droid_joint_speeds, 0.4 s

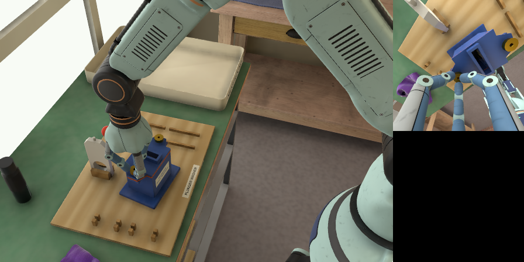R joints -21 32 104 -5 36 169, 444 180 134, 0 0 -100, -80 -60 0, 13, tips 0 -16 146, 10 6 142, -13 8 146. Torso joints 271. Base. Camera 4 525 814, 42 -55 -72, -79 -62 1

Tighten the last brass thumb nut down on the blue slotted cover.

[0.00, 0.00, 0.00, -0.01, 0.00, -1.54, 0.84, 0.000, -0.014, 0.002, 0.013, 0.004, -0.001, -0.013, 0.008, 0.002, 0.000, 0.000, 0.000, 0.000]
